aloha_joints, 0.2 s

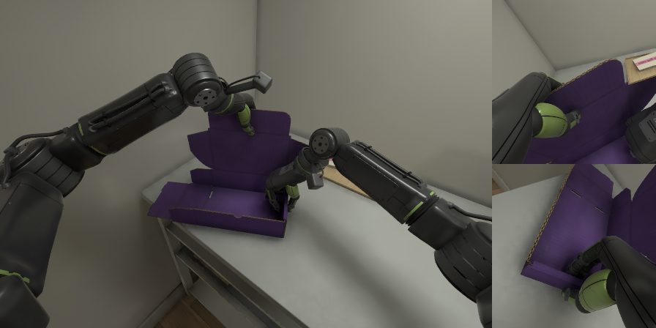R joints 74 8 -72 63 87 -75 -37, 521 48 38, -4 -15 -99, 3 99 -15, 6, tips 15 32 124, 23 51 124, 6 54 122, -10 43 54, -22 42 50. L joints 81 44 -61 104 56 -79 61, 569 153 220, 15 -23 -96, -99 -4 -14, 0, tips 16 -53 121, 21 -65 124, 4 -64 124, -12 -64 121, -28 -89 109. Torso joints 322. Base. Head 17 39. Camera 100 25 522, 74 22 -63, 29 -96 0
[1.412, 0.761, -1.061, 1.813, 0.986, -1.379, 1.057, 0.00, 0.016, -0.053, 0.121, 0.021, -0.065, 0.124, 0.004, -0.064, 0.124, -0.012, -0.064, 0.121, -0.028, -0.089, 0.109, 1.291, 0.138, -1.248, 1.104, 1.520, -1.311, -0.648, 0.06, 0.015, 0.032, 0.124, 0.023, 0.051, 0.124, 0.006, 0.054, 0.122, -0.010, 0.043, 0.054, -0.022, 0.042, 0.050, 0.322, 0.000, 0.000, 0.000, 0.291, 0.686]

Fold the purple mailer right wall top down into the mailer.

[1.401, 0.759, -1.065, 1.806, 0.990, -1.371, 1.058, 0.00, 0.019, -0.075, 0.107, 0.020, -0.050, 0.119, 0.004, -0.056, 0.121, -0.012, -0.063, 0.121, -0.028, -0.089, 0.110, 1.275, 0.131, -1.252, 1.077, 1.525, -1.309, -0.664, 0.00, 0.016, 0.044, 0.121, 0.022, 0.048, 0.123, 0.006, 0.054, 0.122, -0.010, 0.043, 0.055, -0.021, 0.042, 0.050, 0.322, 0.000, 0.000, 0.000, 0.290, 0.687]
